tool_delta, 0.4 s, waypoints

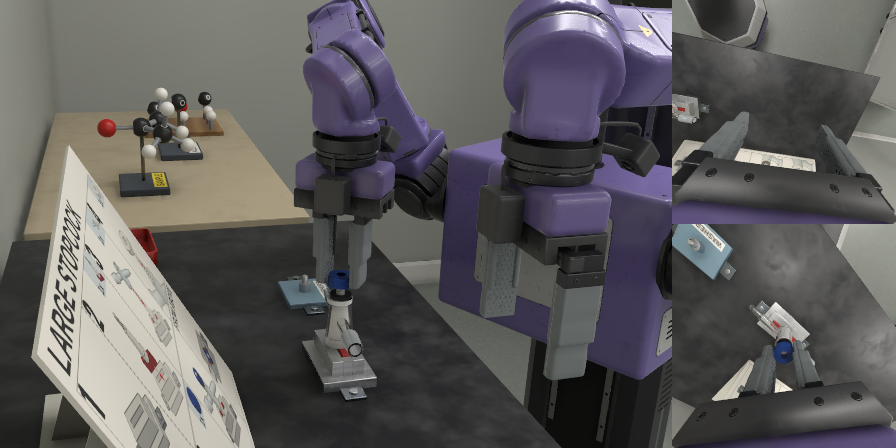R 15 327 798, -1 100 0, 93 0 -36, 27. L 158 272 558, 0 100 0, 28 0 -96, 94. Base. Camera 444, 1 32 95, 100 -3 0

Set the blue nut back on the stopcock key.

R500500501500500613494 L500500500 B500500500
